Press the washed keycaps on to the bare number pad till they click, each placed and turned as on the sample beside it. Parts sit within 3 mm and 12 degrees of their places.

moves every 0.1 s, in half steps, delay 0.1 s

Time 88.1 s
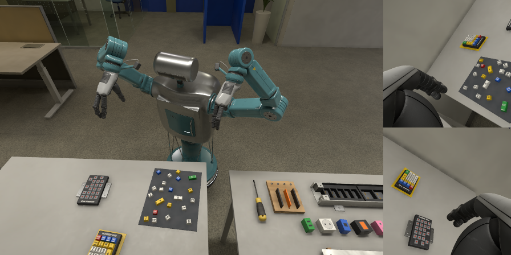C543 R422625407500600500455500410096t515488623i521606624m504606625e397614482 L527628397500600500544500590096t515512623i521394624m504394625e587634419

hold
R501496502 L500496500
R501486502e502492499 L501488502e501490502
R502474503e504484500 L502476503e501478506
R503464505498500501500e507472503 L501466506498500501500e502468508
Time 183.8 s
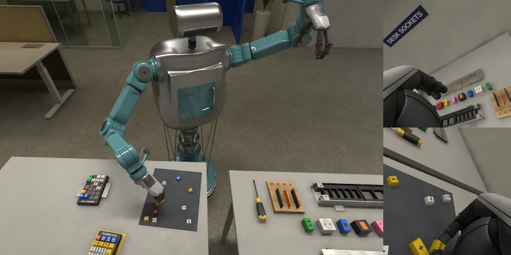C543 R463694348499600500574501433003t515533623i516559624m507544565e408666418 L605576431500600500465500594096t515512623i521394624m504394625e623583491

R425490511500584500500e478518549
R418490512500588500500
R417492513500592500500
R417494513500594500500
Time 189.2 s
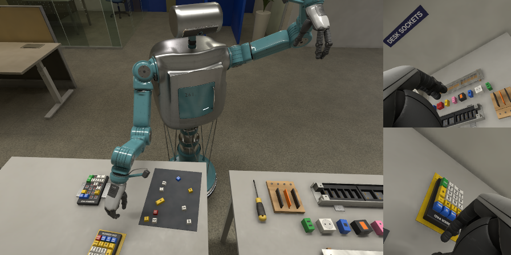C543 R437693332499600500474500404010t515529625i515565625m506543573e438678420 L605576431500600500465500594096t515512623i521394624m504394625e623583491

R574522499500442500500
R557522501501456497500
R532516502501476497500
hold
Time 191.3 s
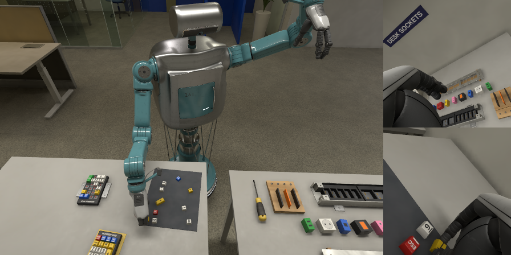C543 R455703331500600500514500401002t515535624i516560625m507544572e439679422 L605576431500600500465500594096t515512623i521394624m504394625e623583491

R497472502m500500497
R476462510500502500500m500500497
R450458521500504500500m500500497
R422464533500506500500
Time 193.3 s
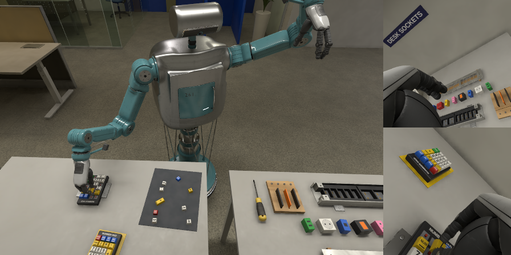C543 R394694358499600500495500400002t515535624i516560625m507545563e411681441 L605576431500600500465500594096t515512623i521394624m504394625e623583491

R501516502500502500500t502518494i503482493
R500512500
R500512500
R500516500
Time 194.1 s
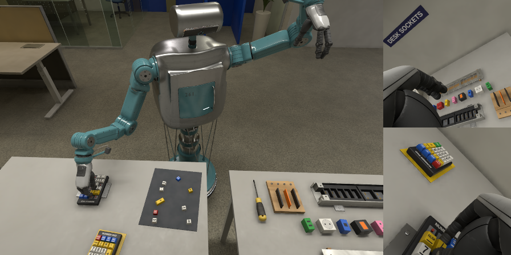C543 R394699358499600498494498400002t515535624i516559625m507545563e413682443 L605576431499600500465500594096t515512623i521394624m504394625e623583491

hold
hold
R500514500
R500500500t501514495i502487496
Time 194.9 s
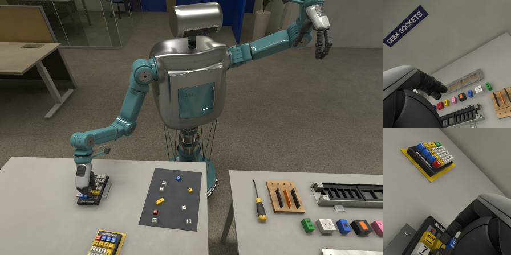C543 R394698358499600500494500400003t515534625i516560625m507545563e412681442 L605576430500600500465500594096t515512623i521394624m504394625e623583491

R530468496500492500500t500495500i500504500m500500502
R559478492500484500500i499504500m500499505
R590486490500478500500m500499504e526506484
R611492486502472499500m499499506e532508480
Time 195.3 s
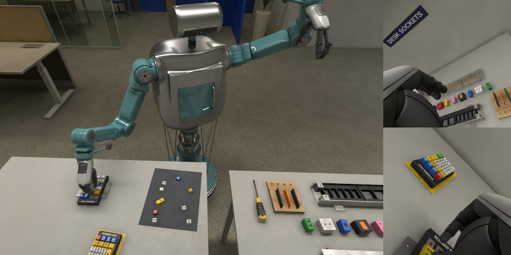C543 R400692357499600500500500400009t515530625i516563625m507544565e412681440 L604576431500600500465500594096t515512623i521394624m504394625e623583491

R626500484502468499500m499500505e536508478
R635504483500464500500m500500505e538506477
R639508483499464498500m500500502e544506476
R637512482499464498500m500500502e545504475
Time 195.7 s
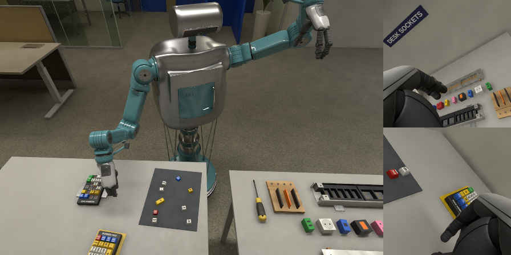C543 R430691353499600500526500403010t515529624i515565625m506543572e422682434 L605576431500600500465500594096t515512623i521394624m504394625e623583491

R629518485500466500500m500500502e546502476
R615522486500470500500
R596524488501476497500
R574524490501480497500
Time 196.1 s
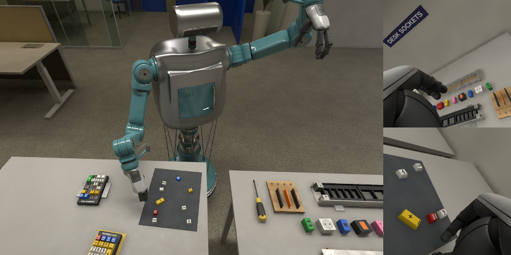C543 R456695350499600500548501412010t515529624i515565625m506543574e431683429 L605576431500600500465500594096t515512623i521394624m504394625e623583491

R539516495
R513506499
hold
hold
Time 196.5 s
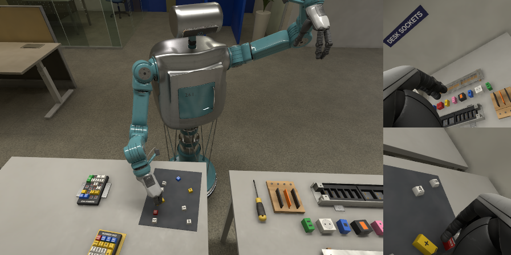C543 R464698349499600500553501415010t515529624i515565625m506543574e433683429 L605576430500600500465500594096t515512623i521394624m504394625e623583491

hold
hold
R510508501
R519514505
R516520504500498500500
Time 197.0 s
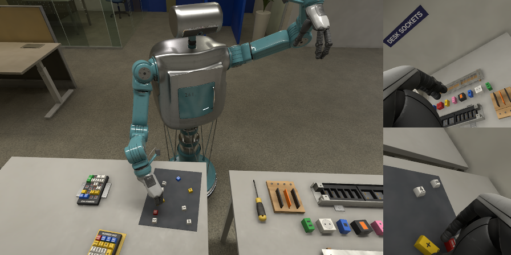C543 R466699349500600500553500415010t515529624i515565625m506543574e434683430 L605576431500600500465500594096t515512623i521394624m504394625e623583491

R507520503
R500518500
R500514500t500503500i500498500
Rt500505500i501496500
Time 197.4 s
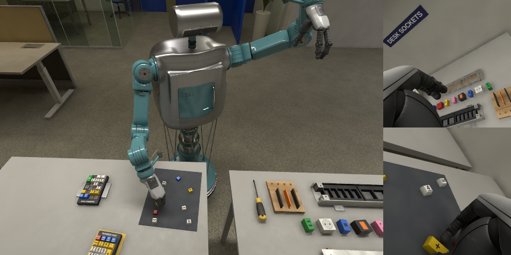C543 R466703350500600500554500416010t515529624i515565625m506543574e434684431 L604576431500600500465500594096t515512623i521394624m504394625e623583491

Rt500505500
Rt500505500i501496500
Rt500501500i499500500
Rt500504499i500496499m500500499
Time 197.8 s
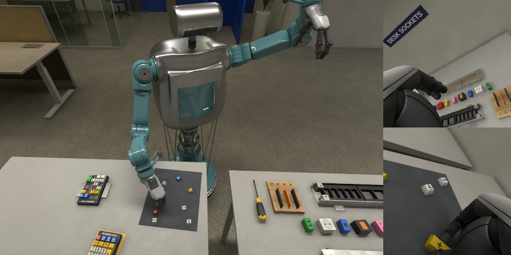C543 R467703350500600500554500416004t515534625i516561626m506543574e434684431 L605576431500600500465500594096t515512623i521394624m504394625e623583491

Rt501509497i501492497m500500497
Rt501511496i502489496
R499498498m500500497
R500486500t501511497i502489497m500500497
R496472498500504500500m500500497
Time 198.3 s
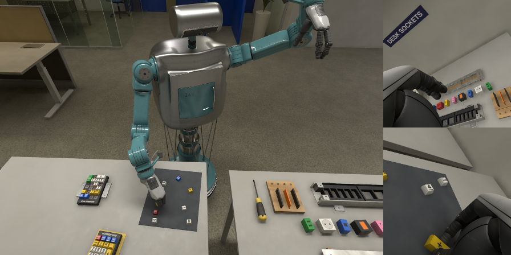C543 R466703350500600500554500416002t516535624i516560625m507543571e434684431 L605576431500600500465500594096t515512623i521394624m504394625e623583491

R476464491500518500500i501490497m500500497
R450462484498534501500m500500497
R426470479500550500500
R409478478500564500500m500500497
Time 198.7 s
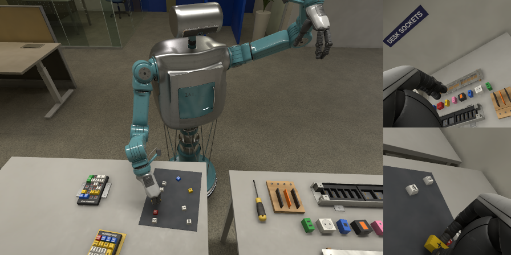C543 R459696347500600500538500408002t516535624i516560625m507544567e433683429 L605576431500600500465500594096t515512623i521394624m504394625e623583491

R394482483500576500500
R383484489498584501500e508500498
R377488498499590503500m500501498
R376490508501594502500
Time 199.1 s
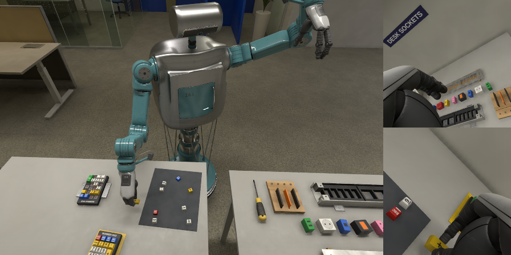C543 R440692344500600500491500400002t516535624i516560625m507544565e434683429 L605576431500600500465500594096t515512623i521394624m504394625e623583491

R374492520501596502500
R377496533501596502500
R383500543499594503500
R390504550499590503500
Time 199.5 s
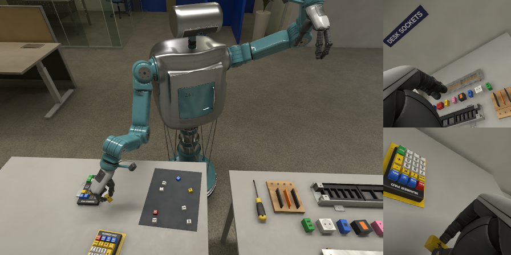C543 R413691348500600500429501430002t516535624i516560625m507545563e435682426 L605576431500600500465500594096t515512623i521394624m504394625e623583491

R402506555501582502500
R413508558501572502500e509494488
R431512552501558502500e511496491
R449514543501544502500
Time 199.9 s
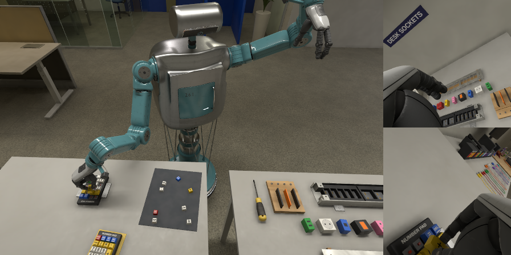C543 R392691359500600499402500482002t516535624i516560625m507545563e435680424 L604576431500600500465500594096t515512623i521394624m504394625e623583491

R471510525501526502500
hold
hold
hold
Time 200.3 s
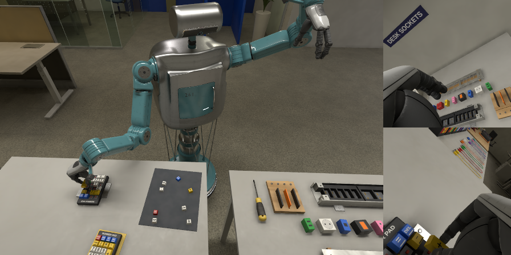C543 R385694365500600500400500504002t516535624i516560625m507545563e435680424 L604576431500600500465500594096t515512623i521394624m504394625e623583491

R502508499t501516494i503485494
R502518499t501517494i503484494
R500520500t501518494i503483494
R500516500
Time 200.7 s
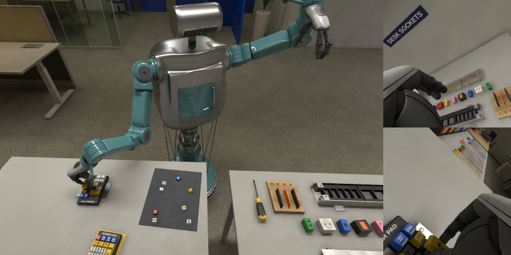C543 R385696365499600500400499504002t515535624i516559625m507545563e436681425 L605576431500600500465500594096t515512623i521394624m504394625e623583491

R500512500
R500512500
R500516500
R500522500
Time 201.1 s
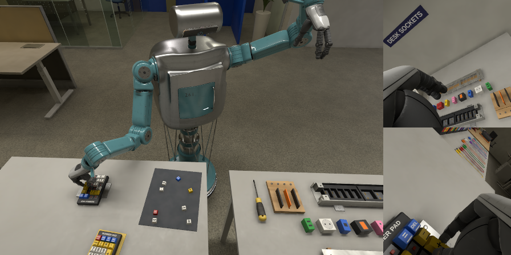C543 R385698365499600500400499503001t515536624i516560625m507545563e436681425 L605576431500600500465500594096t515512623i521394624m504394625e623583491

R501526502
R499530503
R499530503
hold
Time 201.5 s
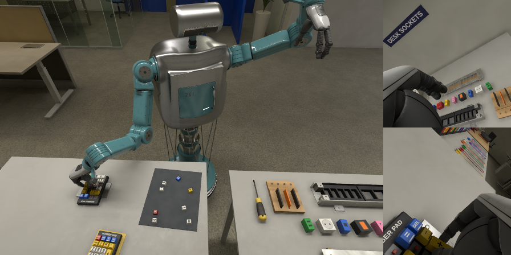C543 R385699365498600499400498504002t515535624i516560625m507545563e436681426 L605576431499600500465500594096t515512623i521394624m504394625e623583491

hold
R501532502t503521492i503480492
R501534502t503522491
R500536500
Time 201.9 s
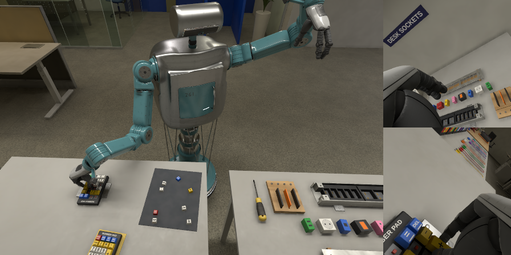C543 R385699365498600498400498504002t515535624i517560625m507545563e436682426 L605576431499600500465500594096t515512623i521394624m504394625e623583491

hold
hold
R500514500
R500498500t502517494i501484494
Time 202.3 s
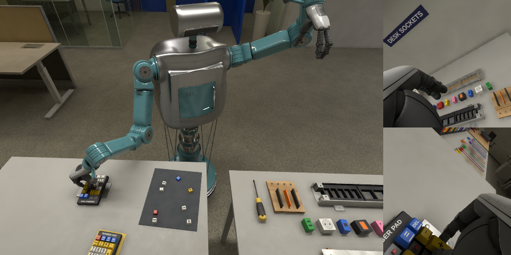C543 R385699365499600499400499504002t515535624i517559625m507545563e436682426 L605576431499600500465500594096t515512623i521394624m504394625e623583491

R502490499t500506498i500495498
R502486499t500499500i501501500
R501472502t500498500i501501500
R503462498t500497500i500502500
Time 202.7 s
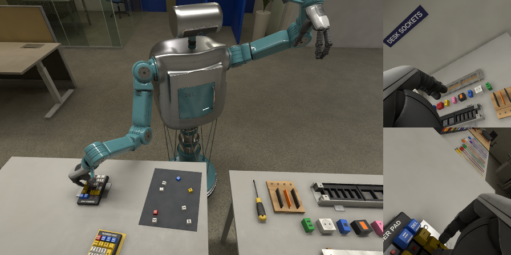C543 R385696365500600500400500504003t515534624i517560625m507545563e436681425 L605576431500600500465500594096t515512623i521394624m504394625e623583491

R516470481t500495500i499504500m500499503
R535482462i499503500m500500506
R556490450i499502500m500500506
R570492441500502500500
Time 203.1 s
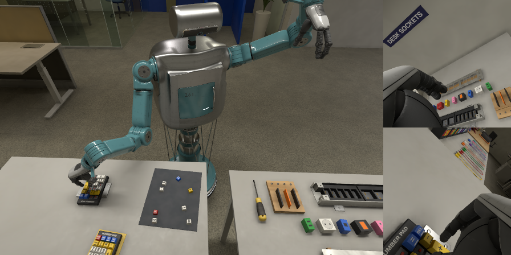C543 R390692360499600500400499504009t515530624i516564625m507544567e437678420 L604576431500600500465500594096t515512623i521394624m504394625e623583491

R585494436i499501500m500500502
R599498435t500499501m499500502
R611500440
R619504446m500500502
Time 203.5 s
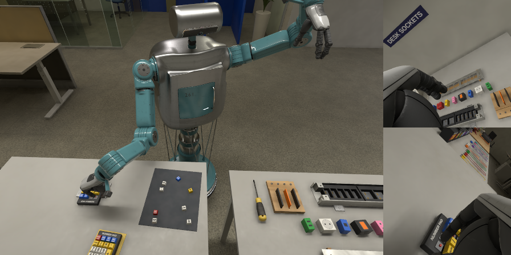C543 R409691346499600500400499505011t515529624i515565625m506544571e447672412 L605576431500600500465500594096t515512623i521394624m504394625e623583491

R625508459m500500502
R628510471m500500502
R625512487499502498500m500500502e544480495
R622514496e524488497
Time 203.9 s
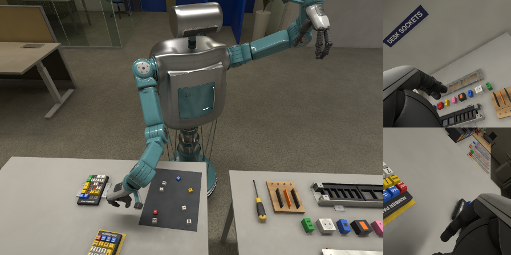C543 R436692338499600500400499505011t515529625i515565625m506544573e461665408 L605576431500600500465500594096t515512623i521394624m504394625e623583491

R608518504e519492500
R595520510m500500501e527490502
R581520514e530492507
R562518514
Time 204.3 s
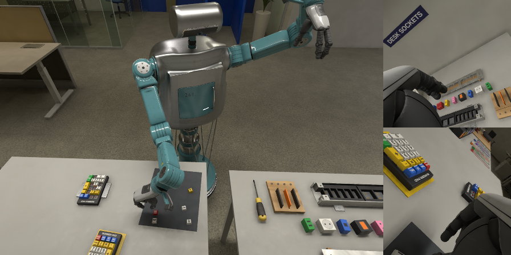C543 R458696340499600500400499505011t515529625i515565625m506544574e466663408 L604576430500600500465500594096t515512623i521394624m504394625e623583491

R533512508
R511504503500500500500
hold
hold
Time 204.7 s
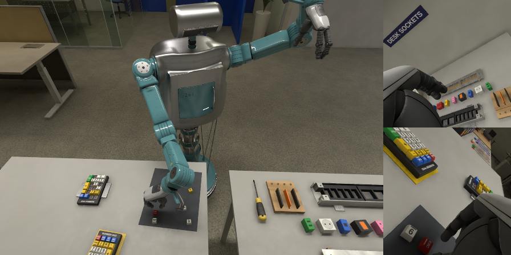C543 R465698341499600500400499506011t515529625i515565625m506544574e470662409 L605576431500600500465500594096t515512623i521394624m504394625e623583491

R494508490e488496488
R490516480e480490482
R492520484e482494485
R496520493e488500496
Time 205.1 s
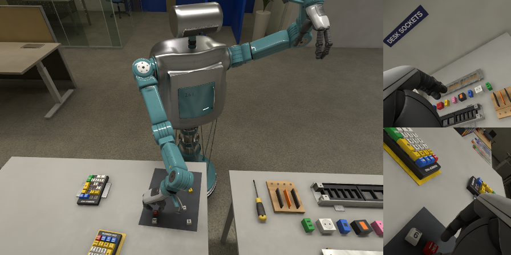C543 R464700339499600500400499506011t515529625i515565625m506544574e468661407 L605576431500600500465500594096t515512623i521394624m504394625e623583491

R499518498500498500500e491504501
R500514500t501504500i500498501e493502500
Rt500506500i500496501
Rt500506500i500495500
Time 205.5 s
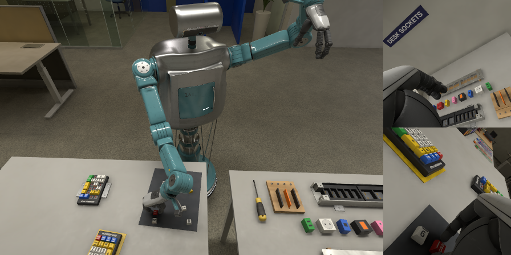C543 R463703338499600500400499505008t515531625i515564626m506544574e466661406 L605576431500600500465500594096t515512623i521394624m504394625e623583491

Rt500506500i501493500
Rt500502499i500496499
Rt501506498i501493498m500500499
Rt501511496i502489496m500500497
Rt501513496i502488496
